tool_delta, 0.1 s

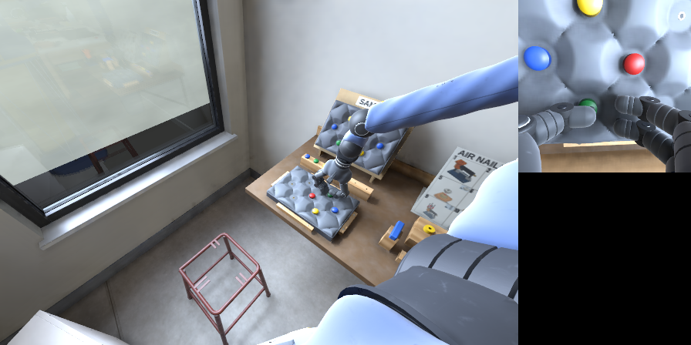R 294 720 613, -8 99 9, -72 -12 69, 20, tips 0 -22 156, 15 21 160, -15 22 160. Base. Head -25 44. Camera 766, 0 70 71, 100 0 0

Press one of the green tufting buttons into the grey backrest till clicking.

R499501504499501500509t500492506i500505500m500504500 B500500500
